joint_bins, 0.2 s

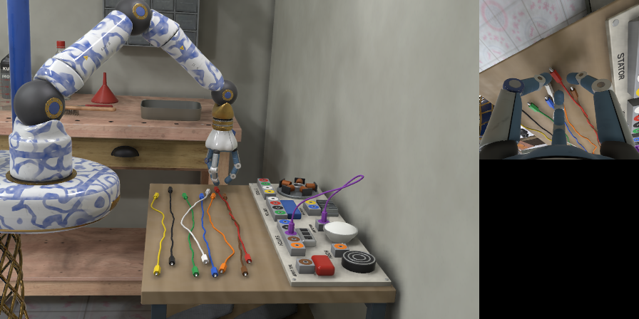R joints -61 48 -26 91 26 47 65, 434 350 41, 0 -1 -100, 76 -65 0, 30, tips 0 -23 147, 19 11 147, -20 12 147. Torso joints 530. Base. Camera 666 -1264 562, -10 96 -27, 99 13 6

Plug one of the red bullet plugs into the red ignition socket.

128 129 128 128 129 128 129 53 128 128 128 128 128 128 128 128 128 128 128 128 128
